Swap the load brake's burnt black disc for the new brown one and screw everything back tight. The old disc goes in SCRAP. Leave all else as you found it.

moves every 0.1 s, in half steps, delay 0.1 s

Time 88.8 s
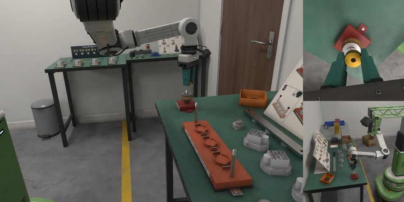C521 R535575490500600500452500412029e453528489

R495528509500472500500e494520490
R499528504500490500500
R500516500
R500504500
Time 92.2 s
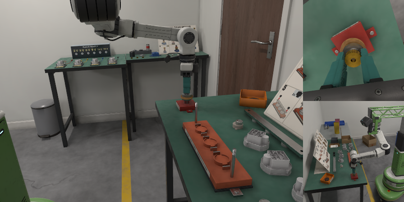C521 R535585491500600500541500591029e454509496

R498500501500616500500e503478505
R498500501500616500500
R498500501502616501500
R498500501502614501500e505480504
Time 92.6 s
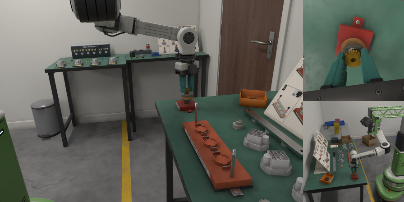C521 R534585491500600500598500520029e454506496

R499500502500614500500
R499500502500616500500
R499500502500616500500e503482503
R499500502500616500500
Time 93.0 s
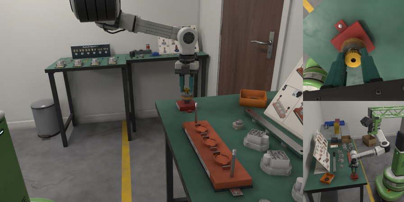C521 R534585491500600500586500449029e456502497

R500500500501608498500
R500500500501568498500
R500500500500526500500
hold
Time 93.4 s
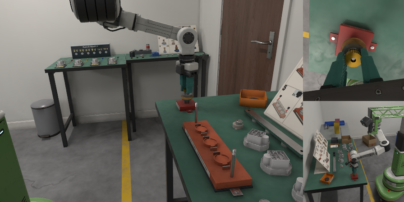C521 R534585491500600500550500413029e456501497

hold
R500500500500500500511
hold
hold
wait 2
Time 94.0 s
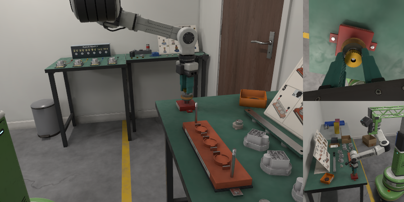C521 R534585491500600500550500413040e456501497

hold
R500498500500492500500
R500498500500454500500e500500500
R500500500500412500500
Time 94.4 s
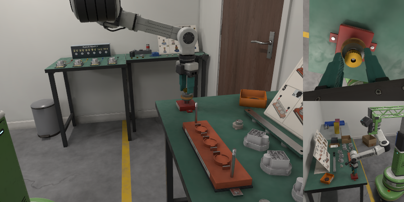C521 R534585491500600500561500421040e456501497

R500500500500390500500
R500500500500384500500e494510498
R500500500500384500500
R500500500500386500500
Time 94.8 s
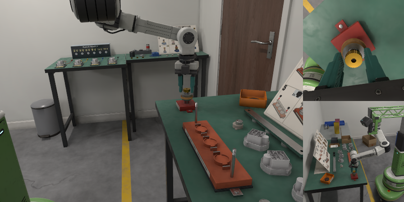C521 R534585492500600500600500500040e455503497

R500500500500386500500
R501498498500384500500e497516497
R498498499500384500500
R500500500500384500500e497514497
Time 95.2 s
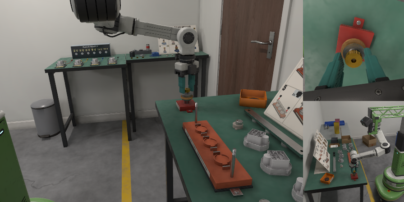C521 R534585492501600500567500575040e454508496

R500500500500384500500
R500500500499386502500
R500500500500386500500e497520495
R501500498500384500500
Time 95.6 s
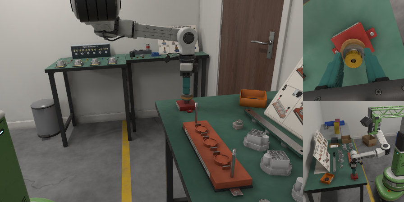C521 R534585492500600500500500600040e453512495

R501498498500384500500
R500500500500384500500e498524493
R500500500500384500500
R498500499500386500500e496524493
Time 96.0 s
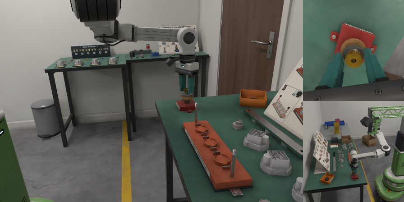C521 R534585492500600500425500566040e452517493

R498500499500386500500
R500498500500384500500e498526491
R500498500500384500500
R500500500500384500500
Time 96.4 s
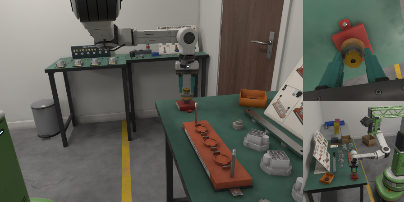C521 R534585492500600500401500489040e452523491

R500500500500384500500e499532487
R500500500500386500500
R500500500500386500500e500532485
R501500498500392500500
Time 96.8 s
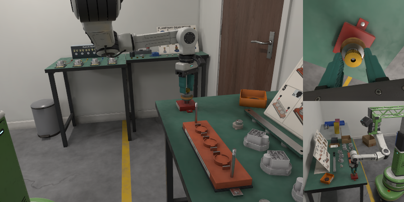C521 R534585492500600500441500419040e452530488

R501498498500430500500
hold
hold
R499500502500500500460
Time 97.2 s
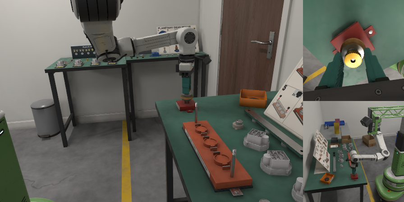C521 R534585491500600500469500405040e452533487

hold
R500500500
hold
hold
